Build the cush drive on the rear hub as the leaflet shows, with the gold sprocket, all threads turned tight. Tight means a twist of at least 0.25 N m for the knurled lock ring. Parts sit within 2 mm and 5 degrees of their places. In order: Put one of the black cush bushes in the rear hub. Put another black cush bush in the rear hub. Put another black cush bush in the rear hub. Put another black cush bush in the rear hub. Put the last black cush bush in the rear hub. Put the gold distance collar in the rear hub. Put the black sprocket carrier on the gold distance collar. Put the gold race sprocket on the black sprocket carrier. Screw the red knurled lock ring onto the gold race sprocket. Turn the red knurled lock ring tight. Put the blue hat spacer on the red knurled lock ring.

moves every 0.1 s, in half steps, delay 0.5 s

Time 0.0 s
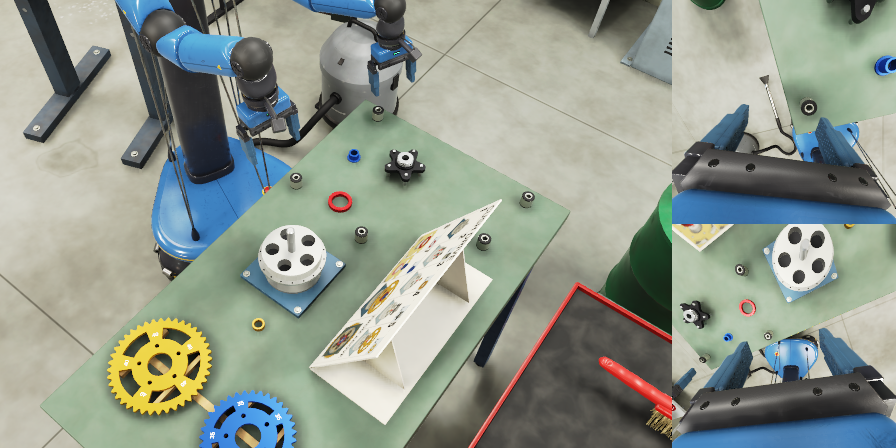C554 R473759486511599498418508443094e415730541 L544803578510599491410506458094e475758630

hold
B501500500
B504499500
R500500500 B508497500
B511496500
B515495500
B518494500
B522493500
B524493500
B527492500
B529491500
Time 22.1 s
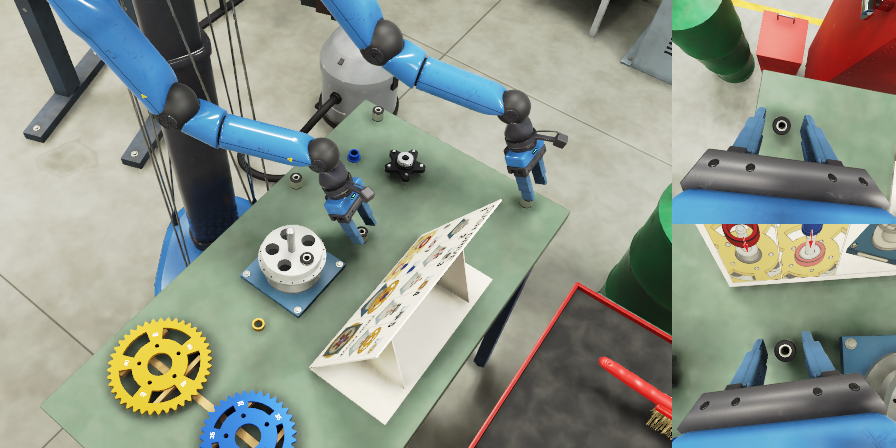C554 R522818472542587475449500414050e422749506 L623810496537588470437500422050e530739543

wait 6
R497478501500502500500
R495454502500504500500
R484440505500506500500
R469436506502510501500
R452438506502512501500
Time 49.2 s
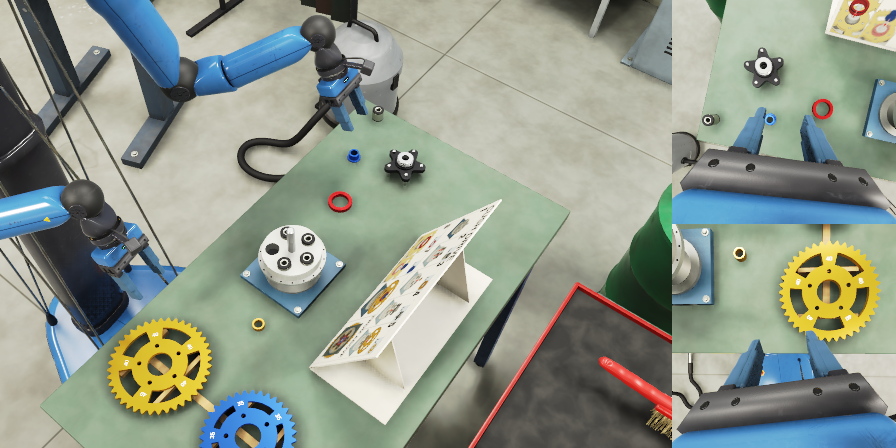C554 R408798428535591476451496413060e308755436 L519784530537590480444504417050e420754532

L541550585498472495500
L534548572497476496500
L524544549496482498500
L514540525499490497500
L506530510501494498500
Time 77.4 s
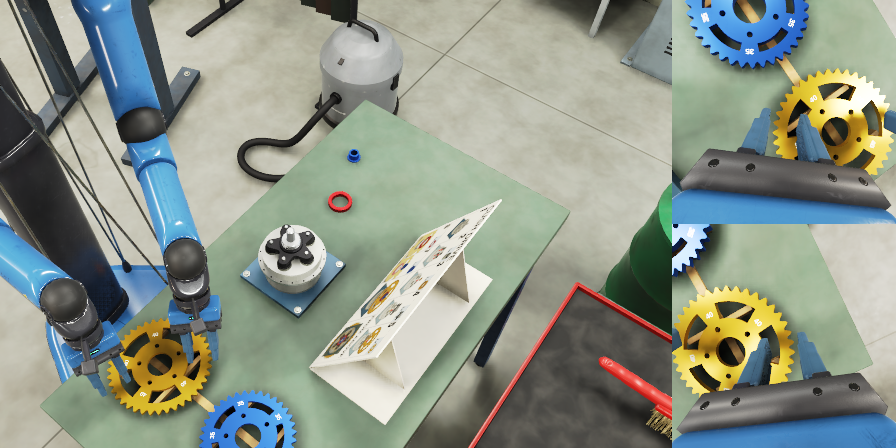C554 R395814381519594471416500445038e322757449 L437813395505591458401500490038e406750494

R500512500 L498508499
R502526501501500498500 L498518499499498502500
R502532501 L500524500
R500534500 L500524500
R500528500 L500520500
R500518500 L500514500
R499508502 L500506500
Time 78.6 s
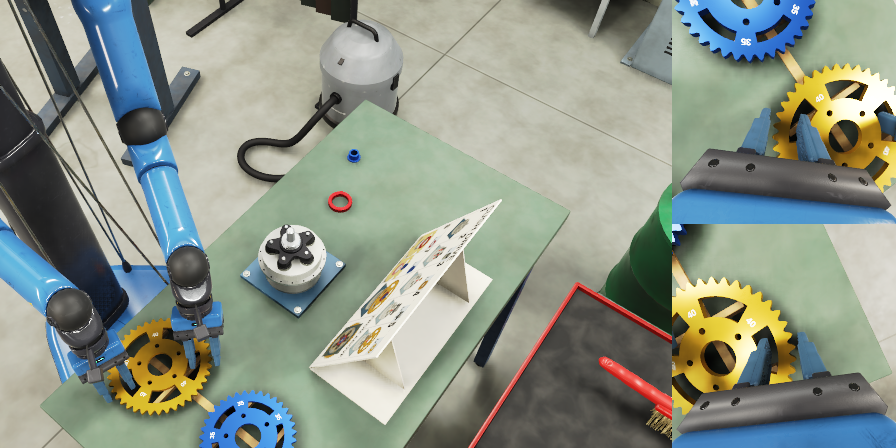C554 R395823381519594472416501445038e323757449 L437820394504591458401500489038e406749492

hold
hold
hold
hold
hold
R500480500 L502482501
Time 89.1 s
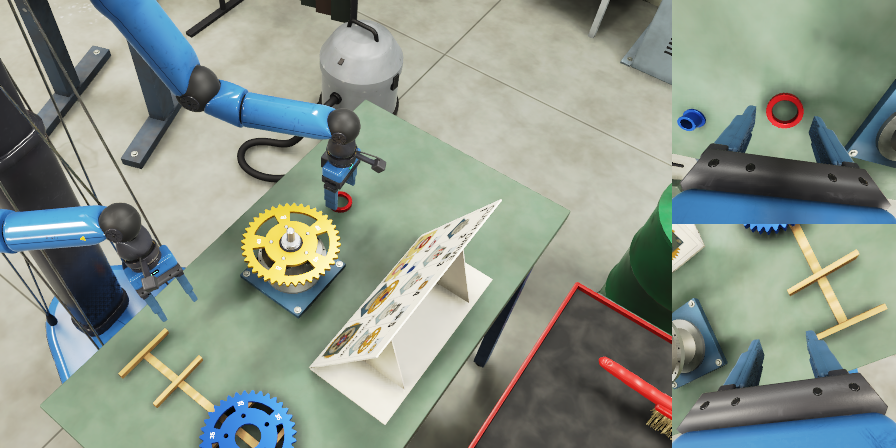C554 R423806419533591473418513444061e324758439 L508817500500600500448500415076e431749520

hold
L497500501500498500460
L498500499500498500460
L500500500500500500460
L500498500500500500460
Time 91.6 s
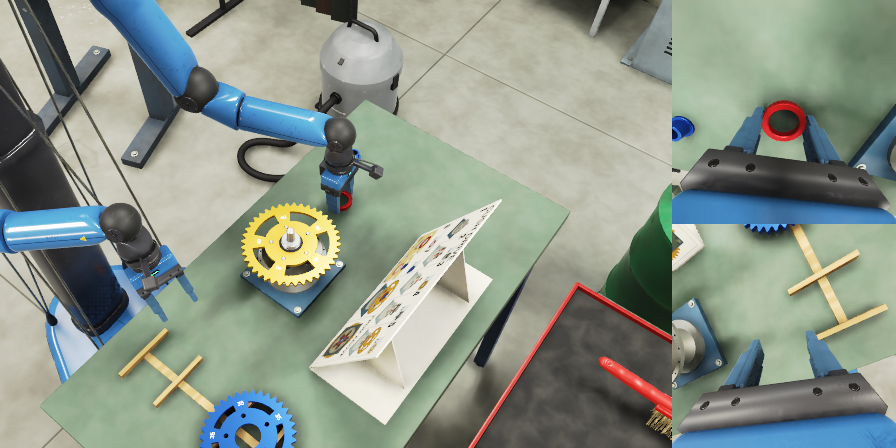C554 R423806419533591473418513444061e324758439 L508822499505600499449502414055e429751520

L479420466499512497500
L472428458502514501500
L464440453501514503500
L456450454499516502500
L447458454500518500500
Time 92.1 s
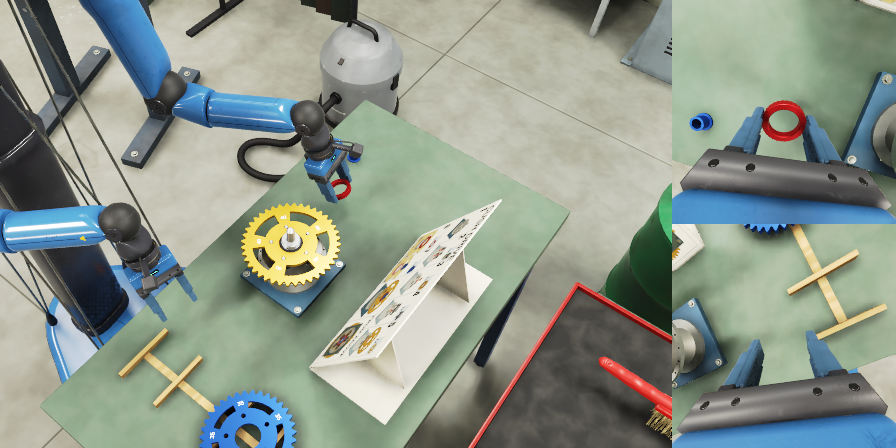C554 R423806419533591473418513444061e324758439 L507808498532594491448510415055e412756524

L439464454500520500500
L431470452499522502500
L423474448501524503500
L432480445502524501500
L445484446500522500500
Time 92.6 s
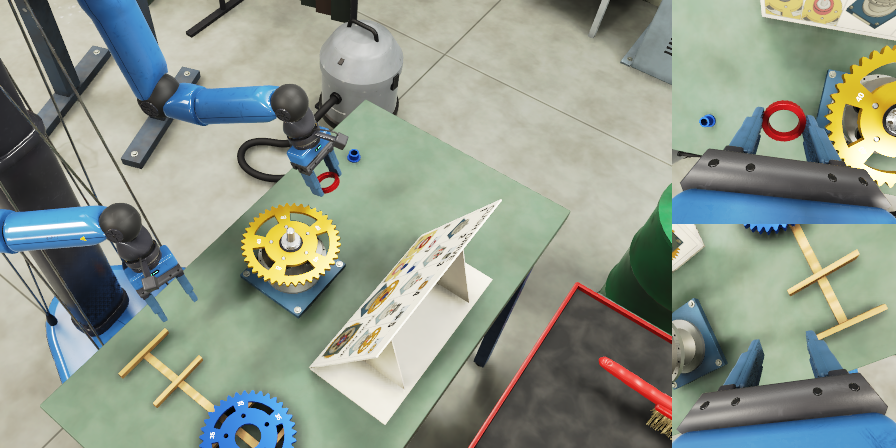C554 R423806419533591473418513444061e324758439 L499790487532594487437510423055e409757523

L465488447499520502500
L483490446499516502500
L501492442500514500500
L514496440500512500500
L523502444504510505500
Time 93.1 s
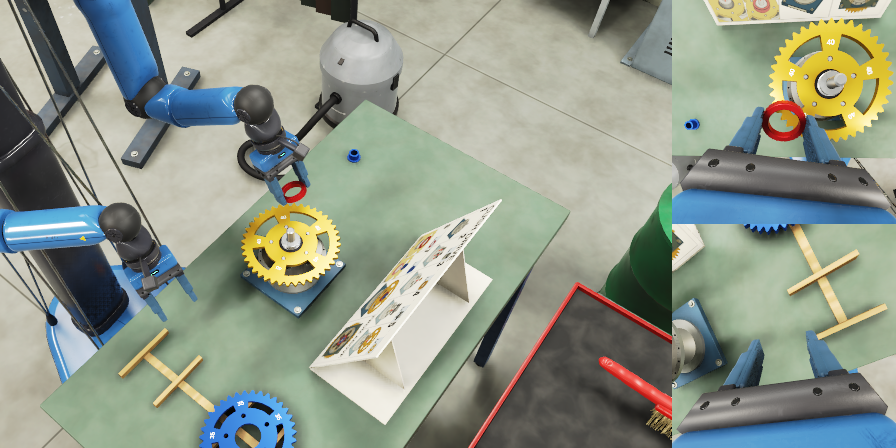C554 R423806419533591473418513444061e324758439 L480782473529594482423511437055e402758524

L524508454507506508500
L515514472510504512500
L506520489511502513500
L500526500516500517500
L498530504522500523500
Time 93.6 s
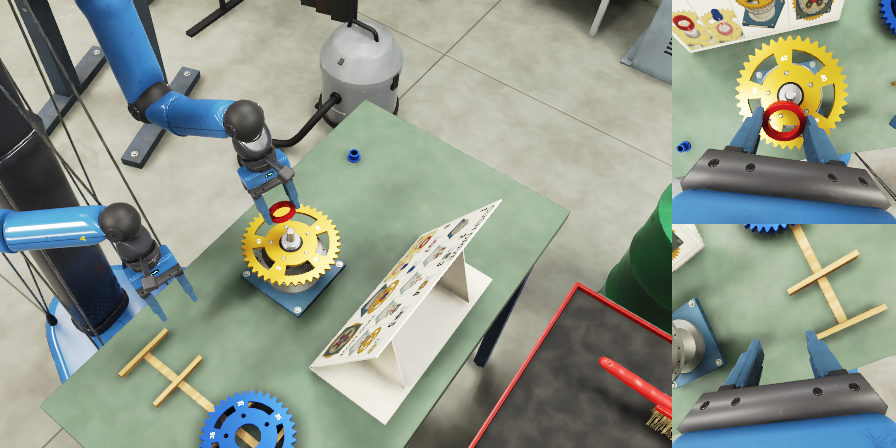C554 R423806419533591473418513444061e324758439 L477780458525594478414511450055e406757518

L499526502522502523500
L500520500517502518500
L500514500509500509500
L500510500504500502500
hold
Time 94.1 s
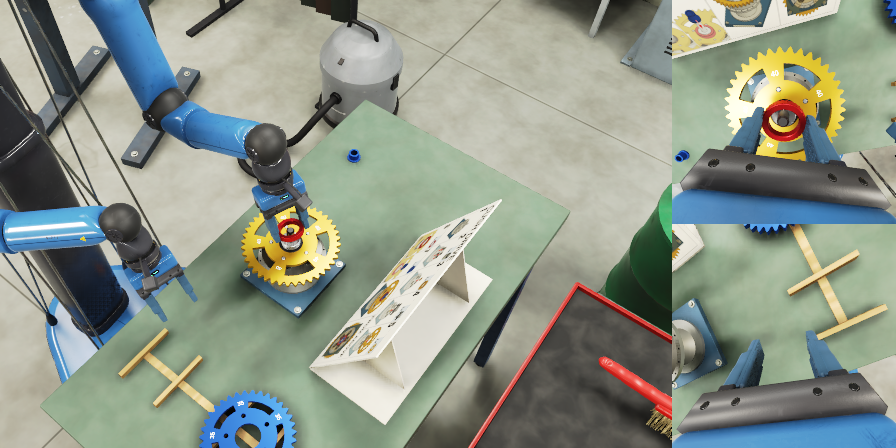C554 R423806419533591473418513444061e324758439 L480785451513598487412505454055e416753508

L497500501
hold
L500500500
hold
hold
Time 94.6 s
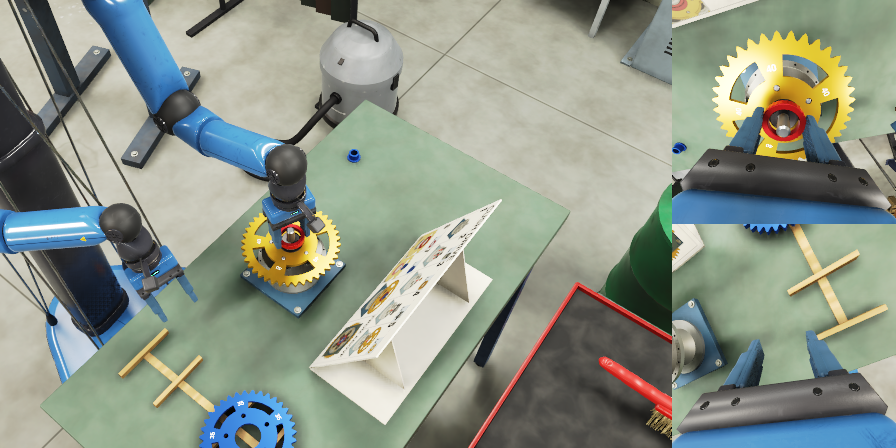C554 R423806419533591473418513444061e324758439 L480790451499600500411499455055e422749503

L502500501
L501502503
L501506503
L500510500
L500512500
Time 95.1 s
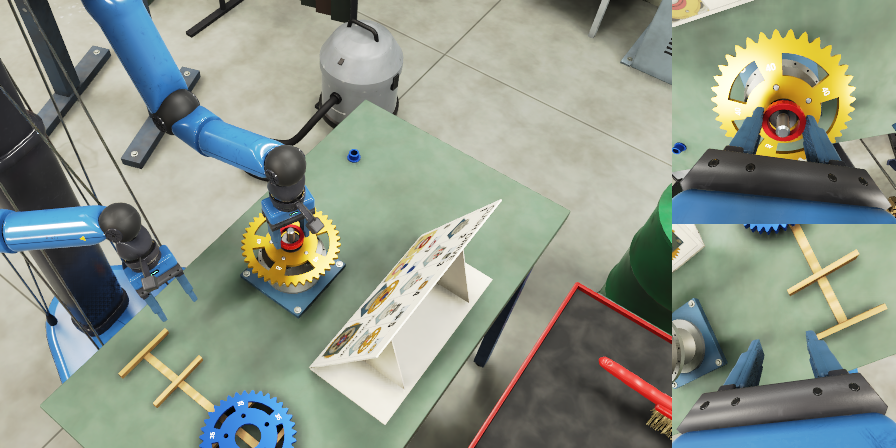C554 R423806419533591473418513444061e324758439 L480791451500600500411500455055e422749503

L500512500
L500508500
L500502500498500499500
hold
hold
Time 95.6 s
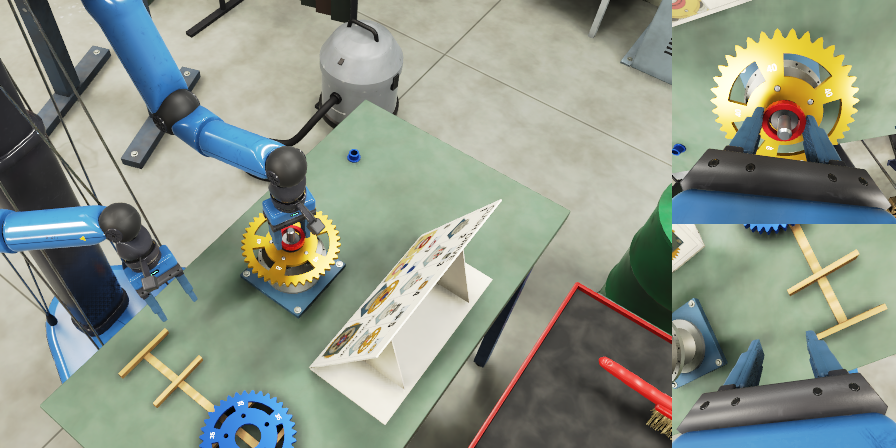C554 R423806419533591473418513444061e324758439 L480792451499600500411500455055e422749503

L500502500500506500500
L500502500500520500500
L500502500500554500500
L500502500500588500500
L500502500500602500500
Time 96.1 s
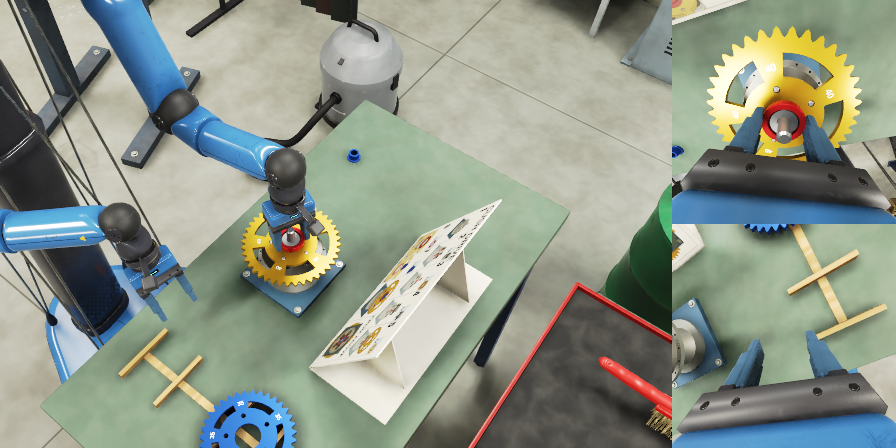C554 R423806419533591473418513444061e324758439 L480793451500600500411500455055e422750503

L500502500500606500500
L500502500500606500500
L500502500500606500500
L500502500500608500500
L502502501500608500500
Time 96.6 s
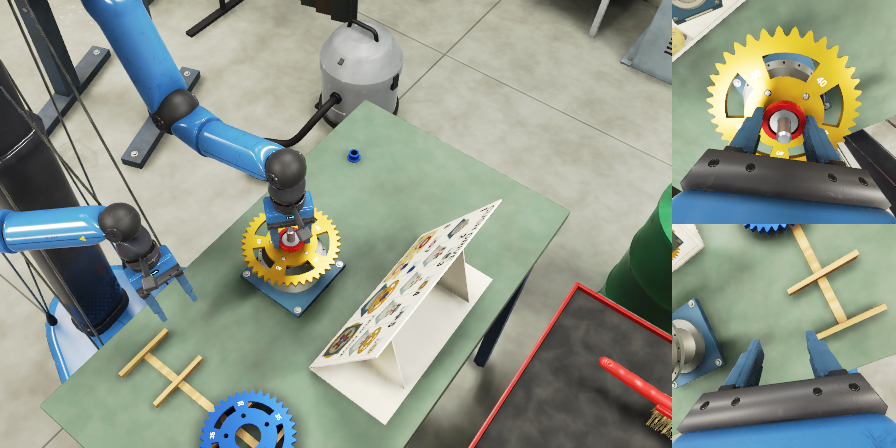C554 R423806419533591473418513444061e324758439 L480793451500600500400500492055e422750503

L503502499500606500500
L503502499500606500500
L501502498500606500500
L501502498500606500500
L501502498500606500500
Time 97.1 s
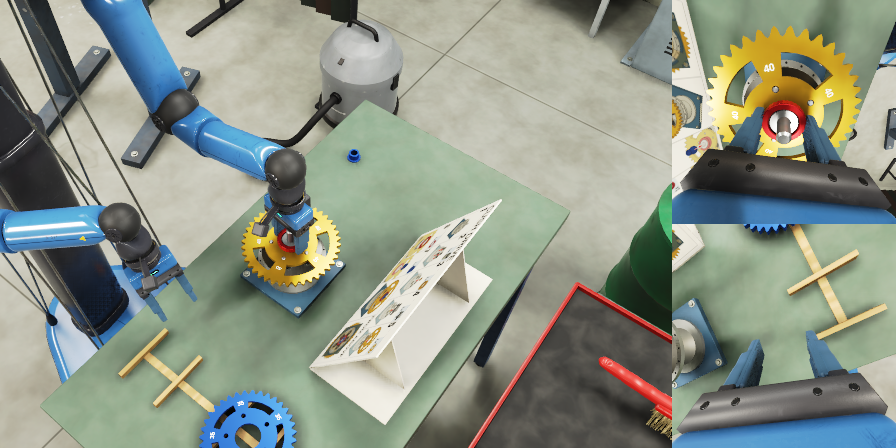C554 R423806419533591473418513444061e324758439 L480794451500600500439500579055e422750503

L501502498500606500500
L501502498500608500500
L501502498500608500500
L501502498500606500500
L501502498500606500500
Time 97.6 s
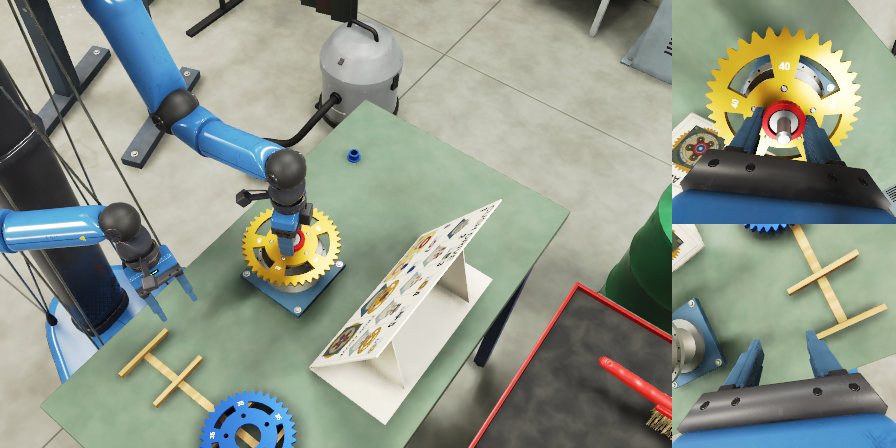C554 R423806419533591473418513444061e324758439 L480794451500600500533500594055e422750503

L501502498500606500500
L501502498499606502500
L501502498499606502500
L501502498498608499500
L501502498498608499500
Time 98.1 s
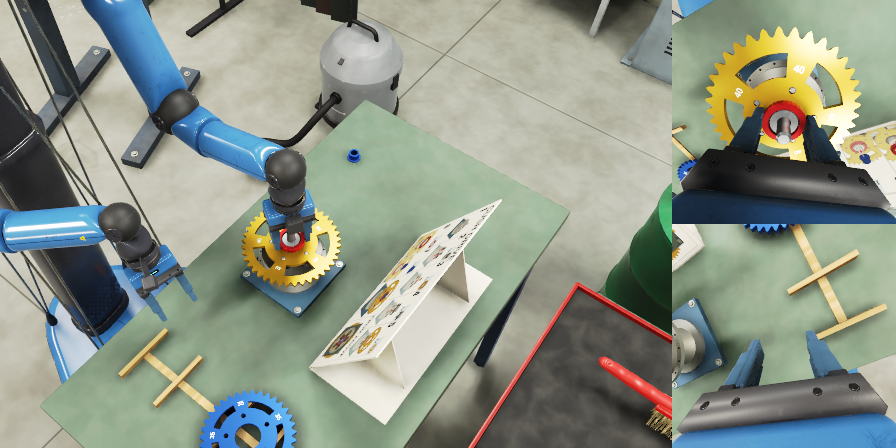C554 R423806419533591473418513444061e324758439 L480794451500600501597500523055e422750503

L501502498500606500500
L499502497500606500500
L498502499500606500500
L498502499500606500500
L500502500499598502513
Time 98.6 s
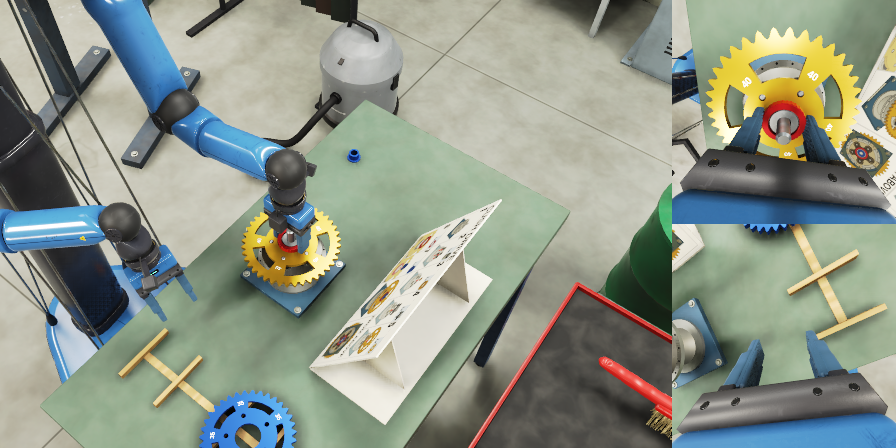C554 R423806419533591473418513444061e324758439 L481794451500600500571500430055e422750503

L500502500499562502500
L500502500500522500500
hold
hold
hold
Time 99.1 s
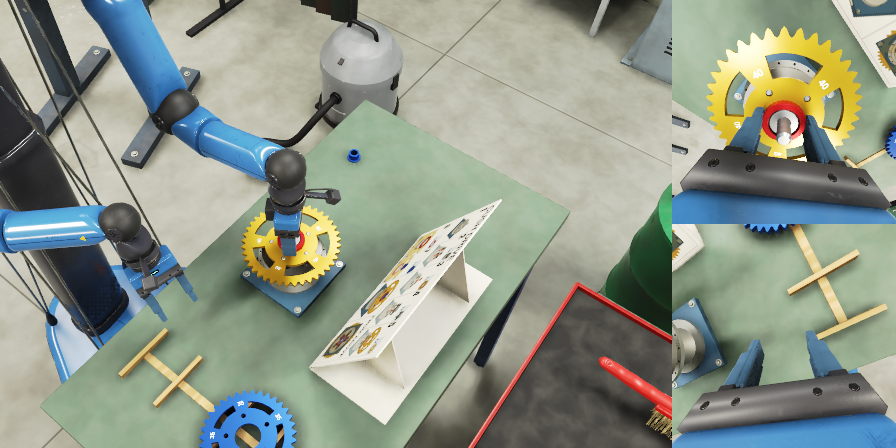C554 R423806419533591473418513444061e324758439 L481794451500600500480500402055e422750503

hold
hold
L498500499500454500500
L498500499500410500500
L500498500500394500500
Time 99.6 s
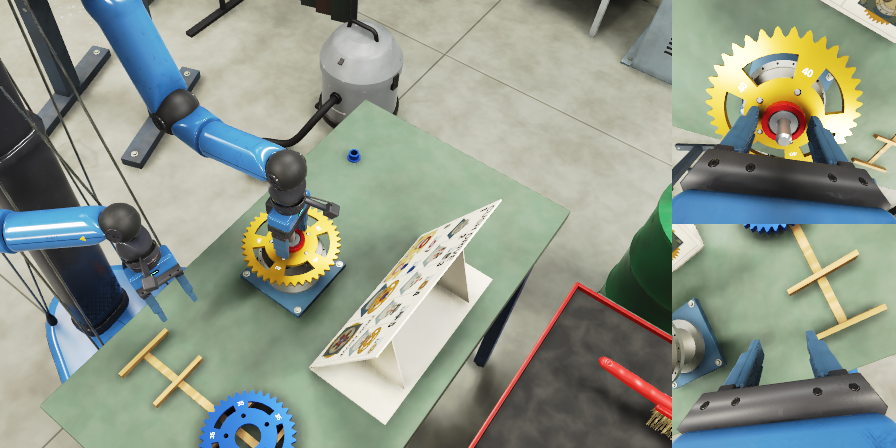C554 R423806419533591473418513444061e324758439 L481794451500600500454500411068e422750503

L500498500500392500500
L500500500500392500500
L500500500500392500500
L499498502500392500500
L499498502502392501500
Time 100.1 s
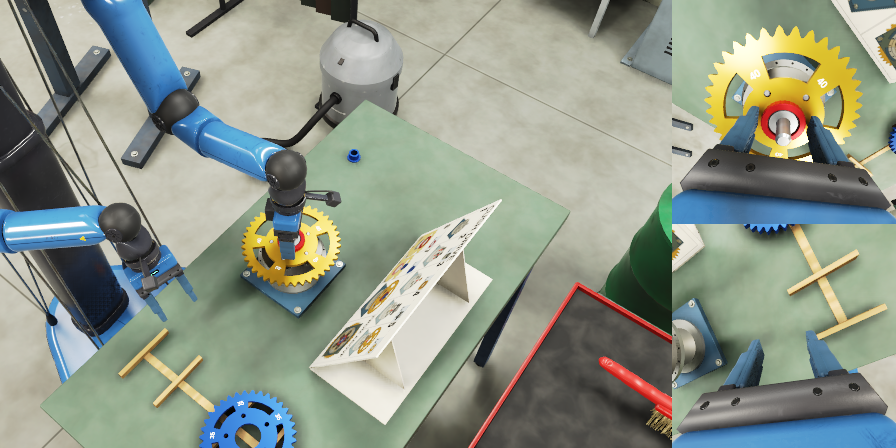C554 R423806419533591473418513444061e324758439 L480794451500600500496500400068e422750503

L500500500502390501500
L500500500500392500500
L500498500500392500500
L500498500500392500500
L500498500500392500500
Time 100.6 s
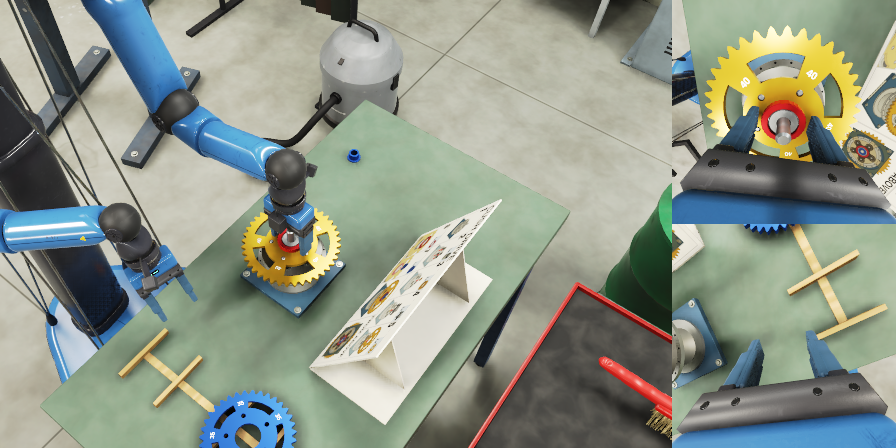C554 R423806419533591473418513444061e324758439 L480794451500600500583500445068e422750504

L500500500500392500500
L500500500502392501500
L500498500502392501500
L500498500500392500500
L500500500500392500500
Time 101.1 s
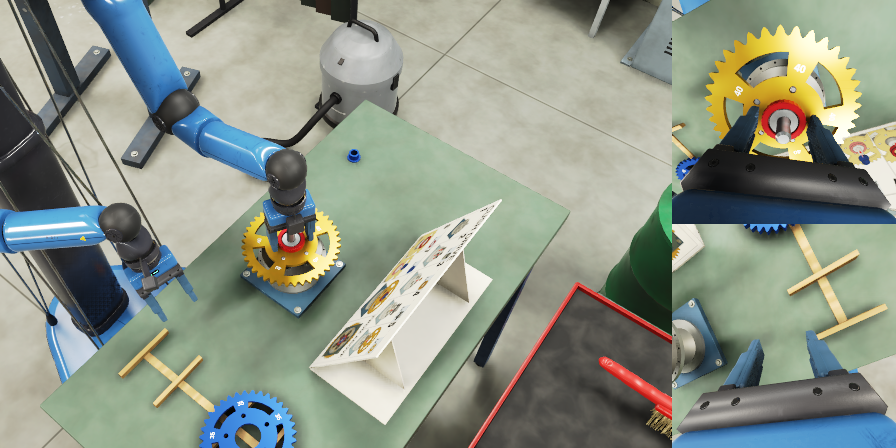C554 R423806419533591473418513444061e324758439 L481794451500600500590500543068e422750503

L500500500500392500500
L500498500500392500500
L500498500500392500500
L497498501500390500500
L500500500501390498500
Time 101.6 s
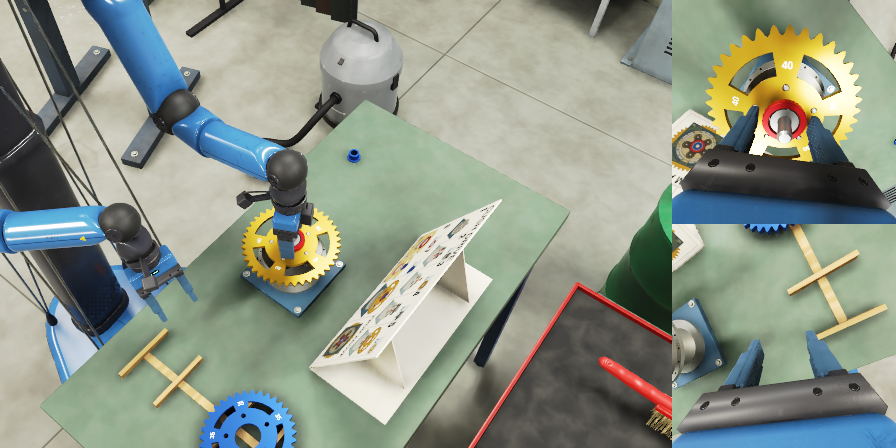C554 R423806419533591473418513444061e324758439 L481794451499600500510500600068e422749503

L500500500501392498500
L500498500500392500500
L500498500500394500500
L500500500500396500500
L498500499500404500460
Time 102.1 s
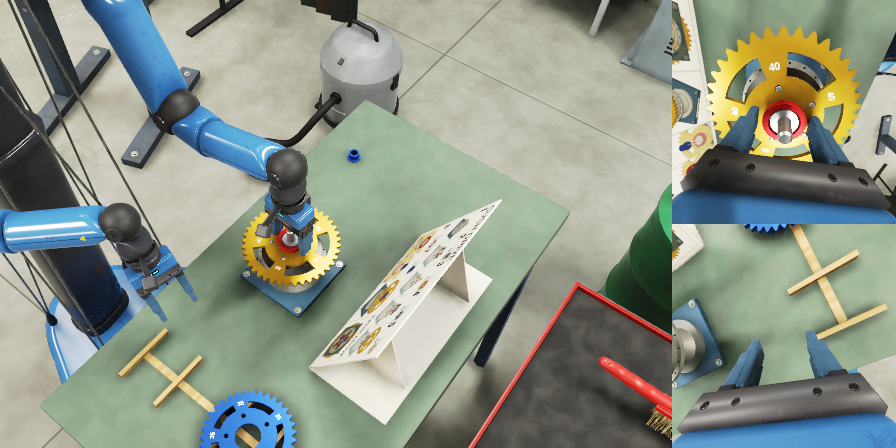C554 R423806419533591473418513444061e324758439 L480794451499600500419499559068e422749503

L499500502500438500460
L499498502500474500460
hold
hold
L500500500500500500500
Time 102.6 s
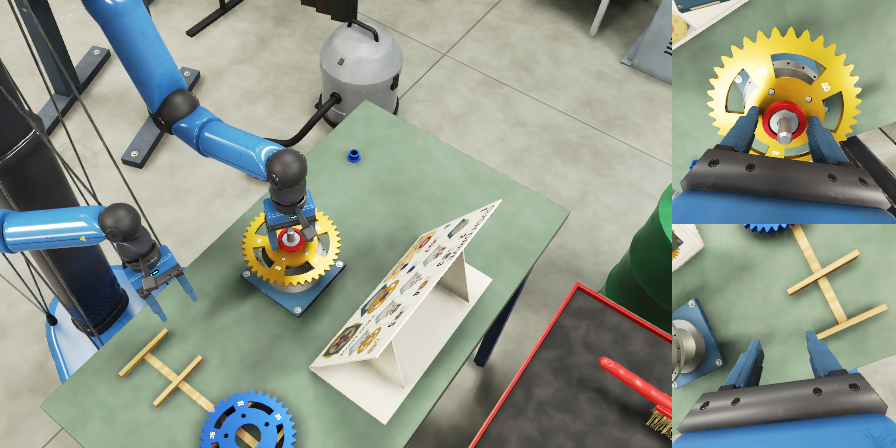C554 R423806419533591473418513444061e324758439 L481794451499600500407499464068e422750503

hold
L500500500500500500460
L500500500500500500490
L500500500500500500490
L500500500500500500490
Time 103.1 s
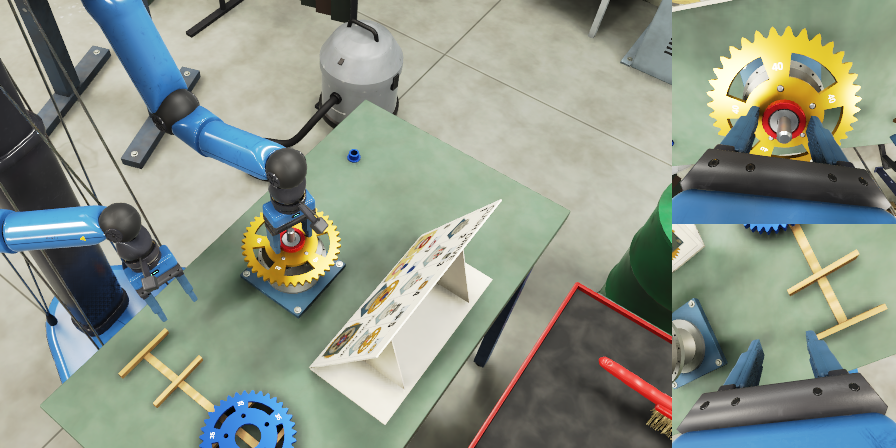C554 R423806419533591473418513444061e324758439 L480793451499600500416499446060e422750503

hold
L500500500500508500500
L500500500500546500500
L500500500500586500500
L500500500500604500500
L500500500500608500500
L500500500500608500500
L500500500500608500500
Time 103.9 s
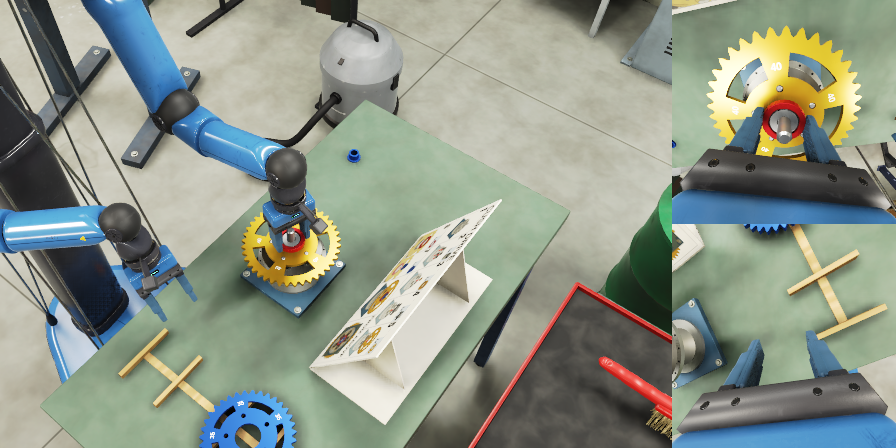C554 R423806419533591473418513444061e324758439 L480793451499600500412499452055e422750503

L500500500500608500500
L500500500499610502500
L500500500499610502500
L500500500500608500500
L500500500500608500500
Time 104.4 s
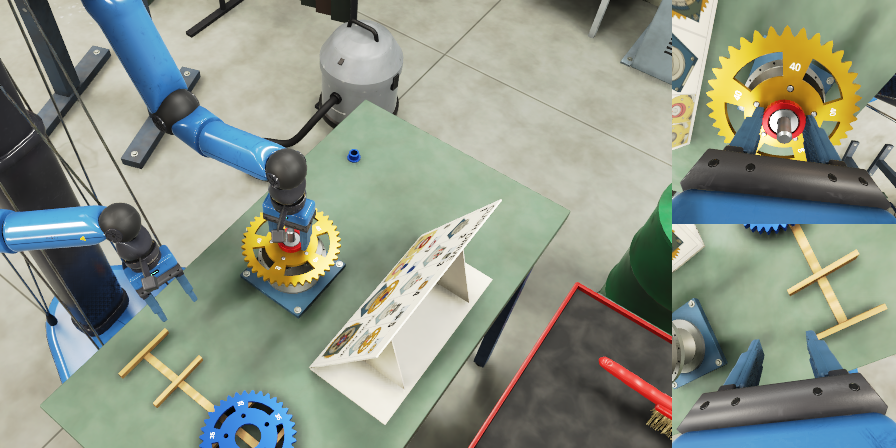C554 R423806419533591473418513444061e324758439 L480793451499600500412499547055e422750503

L500500500500608500500
L500500500500608500500
L501500498500608500500
L501500498499608502500
L500500500499608502500
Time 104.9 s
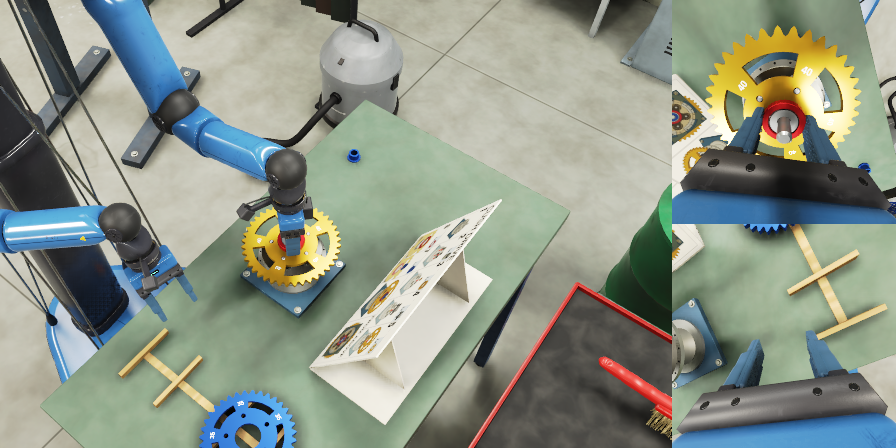C554 R423806419533591473418513444061e324758439 L480793451500600501495499600055e422750503

L500500500500608500500
L501500498500610500500
L501500498500610500500
L500500500497608501500
L500500500499608502500
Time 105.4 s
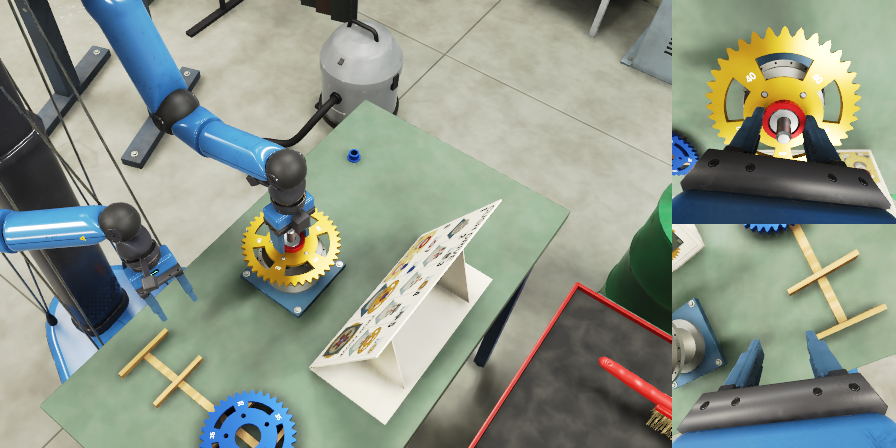C554 R423806419533591473418513444061e324758439 L480794451500600501576500564055e422749503

L501500498500608500500
L501500498500608500500
L500500500500608500500
L500500500500608500500
L500500500500610500500
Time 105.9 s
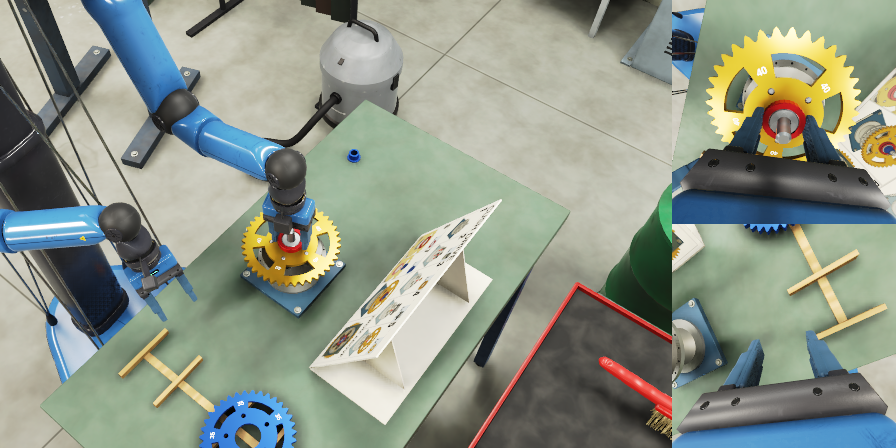C554 R423806419533591473418513444061e324758439 L480794451500600500591500458055e422750503

L500500500500608500500
L500500500500600500513
L500500500500564500500
hold
hold
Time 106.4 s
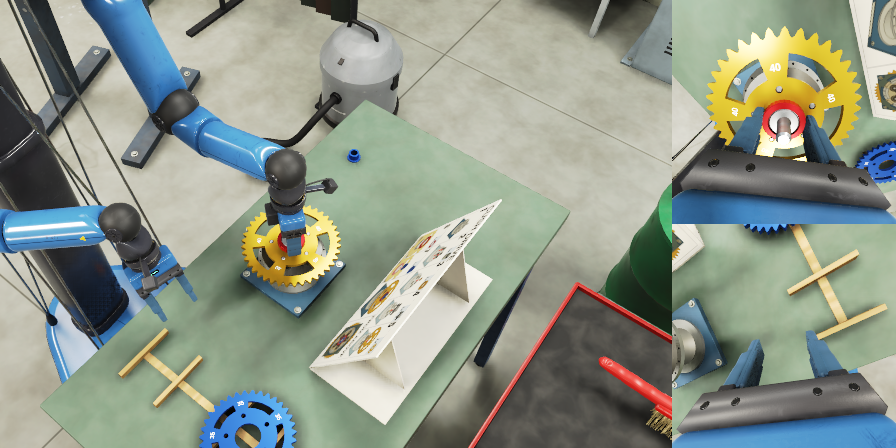C554 R423806419533591473418513444061e324758439 L480794451500600500511500401055e422750503

hold
hold
hold
hold
L500500500500454500500
